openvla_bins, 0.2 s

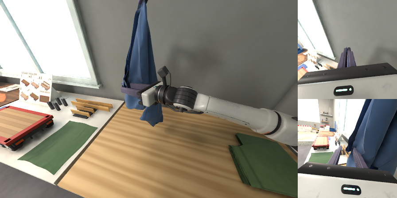R -95 -52 454, -79 -20 58, 60 -42 68, 47. L -21 -331 325, -31 -32 90, 95 -16 27, 4. Base. Head 10 32. Camera 1357, 0 -85 -53

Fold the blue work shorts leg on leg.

125 119 123 128 128 128 87 128 128 128 128 128 128 0 128 128 128 128 128
